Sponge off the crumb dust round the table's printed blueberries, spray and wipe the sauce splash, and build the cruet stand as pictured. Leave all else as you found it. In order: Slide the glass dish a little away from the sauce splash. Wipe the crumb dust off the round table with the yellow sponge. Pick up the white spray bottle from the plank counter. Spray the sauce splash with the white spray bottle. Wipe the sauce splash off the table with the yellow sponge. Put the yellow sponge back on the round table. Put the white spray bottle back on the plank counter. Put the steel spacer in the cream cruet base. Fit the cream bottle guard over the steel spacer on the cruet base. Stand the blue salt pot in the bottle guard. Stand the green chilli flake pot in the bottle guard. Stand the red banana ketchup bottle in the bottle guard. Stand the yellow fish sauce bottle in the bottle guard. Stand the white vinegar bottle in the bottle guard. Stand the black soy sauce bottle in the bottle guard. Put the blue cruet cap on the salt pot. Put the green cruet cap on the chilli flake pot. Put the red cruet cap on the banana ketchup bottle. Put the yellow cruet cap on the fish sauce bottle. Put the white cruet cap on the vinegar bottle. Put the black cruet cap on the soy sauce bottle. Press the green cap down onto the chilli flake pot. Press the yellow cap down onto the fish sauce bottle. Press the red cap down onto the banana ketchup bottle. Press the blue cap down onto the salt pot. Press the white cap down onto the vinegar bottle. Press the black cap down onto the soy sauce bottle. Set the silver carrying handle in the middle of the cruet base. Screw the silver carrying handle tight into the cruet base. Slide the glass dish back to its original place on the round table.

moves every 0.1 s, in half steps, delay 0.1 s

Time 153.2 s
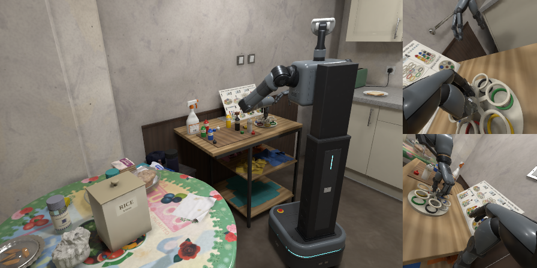C521 R667654812469595501405469504096t517487622i529606623m506607625r482607621e721597729 L622673768500600501474501404012t517469623i525440625m506441625r486457556e565617668

Lt500496499i500502499m500502499
Lt500501500i500499500m500499500
Lt500501500i500499500m500499500
Lt500501500i500498500m500498500
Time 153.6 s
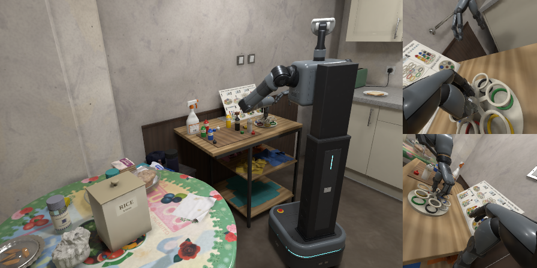C521 R667654812469595501405469504096t517487622i529606623m506607625r482607621e721597729 L622672768500600501474501404016t517471624i525438625m506439625r486457556e565617668

Lt500502500i500498500m500498500
Lt500505500i501494500m500493500r500501502
Lt500510500i501489500m500487499r500501505
Lt500514500i501485500m500484499r500501505
